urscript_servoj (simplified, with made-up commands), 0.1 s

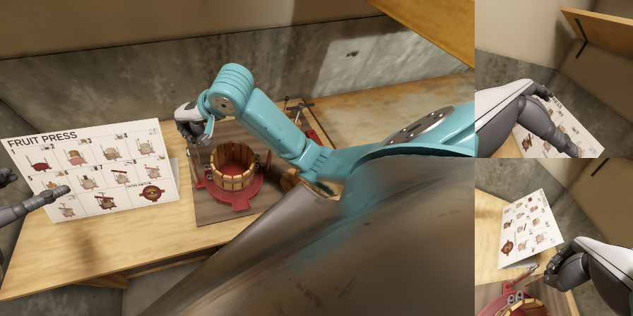R joints 20 24 -17 129 25 -96 15, 431 -182 279, 6 0 -100, 95 31 5, 6, tips 15 34 124, 22 59 126, 4 53 125. L joints -2 13 -13 144 5 -62 87, 433 120 385, 55 -77 -32, -81 -59 1, 96, tips 15 12 123, 21 -106 124, 4 -106 125. Torso joints 450. Base. Head -39 55. Camera 85 -46 696, 44 -36 -82, -63 -77 0
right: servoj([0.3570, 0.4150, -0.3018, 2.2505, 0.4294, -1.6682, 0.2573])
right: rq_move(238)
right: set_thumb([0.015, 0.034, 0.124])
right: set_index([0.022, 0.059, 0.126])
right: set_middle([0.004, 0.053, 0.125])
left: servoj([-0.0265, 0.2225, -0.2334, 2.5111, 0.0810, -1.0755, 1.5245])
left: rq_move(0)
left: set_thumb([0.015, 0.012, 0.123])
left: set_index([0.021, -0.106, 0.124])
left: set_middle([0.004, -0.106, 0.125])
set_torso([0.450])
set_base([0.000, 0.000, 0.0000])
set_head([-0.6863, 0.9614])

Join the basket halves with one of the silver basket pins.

right: servoj([0.3467, 0.4214, -0.2914, 2.2590, 0.4388, -1.6685, 0.2567])
right: rq_move(255)
right: set_thumb([0.017, 0.045, 0.121])
right: set_index([0.021, 0.049, 0.122])
right: set_middle([0.004, 0.052, 0.125])
set_base([0.000, 0.000, -0.0001])
set_head([-0.6845, 0.9606])
